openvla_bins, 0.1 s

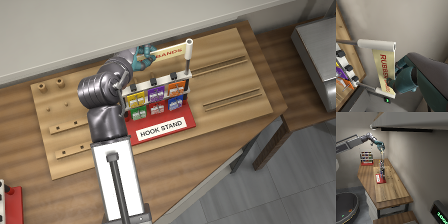R -41 -136 1047, 71 -2 70, -35 -87 33, 0, tips 16 44 121, 22 58 121, 4 58 123, -9 31 78, -18 32 70. Camera 1324, 1 -37 -93

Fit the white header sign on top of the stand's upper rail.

128 128 129 128 128 128 0 128 128 128 128 128 128 128 128 128 128 128 128 128 128 128
